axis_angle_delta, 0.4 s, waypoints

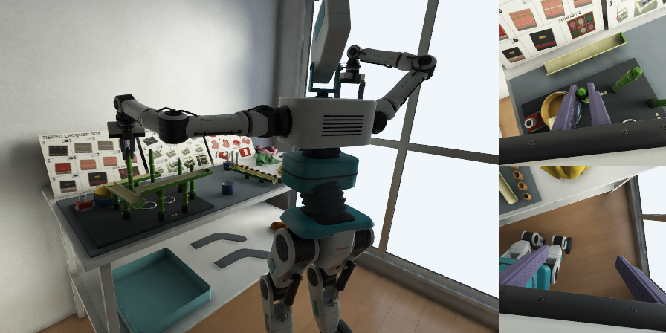R 300 -323 1225, 0 0 -100, 0 -100 0, 128. L 395 718 1008, 50 9 -86, 17 -98 0, 19. Base. Camera -771 600 1285, 90 -34 -28, -34 -94 3

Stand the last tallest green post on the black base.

left position: 0.0 0.0 -1.1; rotation: -0.34 -0.92 -0.20 0.2; gripper: 0.0
base: 0.0 0.0 0.0
